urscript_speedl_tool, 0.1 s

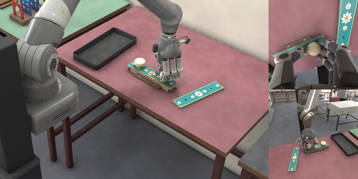R 165 1120 1497, 0 100 -1, 40 -1 -92, 43, tips 0 -32 176, 30 25 177, 0 34 179, -30 24 177. Base. Camera 1988, 2 63 78, 100 -3 0

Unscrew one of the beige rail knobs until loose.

speedl(in_tool([0.003, 0.006, -0.002, 0.06, 0.04, -2.17]), a=5)
rq_move(208)
set_thumb([0.000, 0.000, 0.000])
set_index([0.000, 0.011, 0.009])
set_middle([0.000, 0.000, 0.000])
set_ring([0.000, 0.011, 0.008])
set_base([0.000, 0.000, 0.00])
